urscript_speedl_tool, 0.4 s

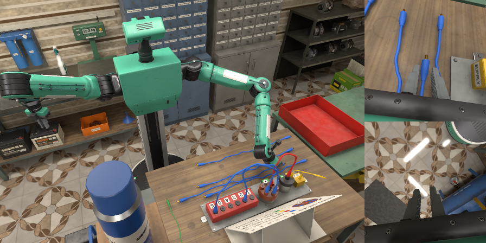R -816 888 1030, 0 100 0, 99 0 -16, 17. L 517 1089 892, 66 71 25, 35 0 -94, 22. Base. Camera 1128, -2 65 76, 100 3 0

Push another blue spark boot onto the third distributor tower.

speedl(in_tool([0.000, 0.000, 0.000, 0.00, 0.00, 0.00]), a=5) # right
rq_move(215) # right
speedl(in_tool([-0.011, 0.001, 0.055, 0.00, 0.00, 0.00]), a=5) # left
rq_move(204) # left
set_base([0.000, 0.000, 0.000])
